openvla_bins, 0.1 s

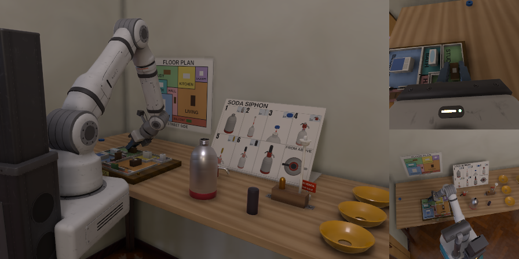R -286 77 1405, -63 52 58, 60 -15 79, 23. Base. Camera 422, 2 -98 -21

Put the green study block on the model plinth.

128 128 128 128 128 128 67 128 128 128
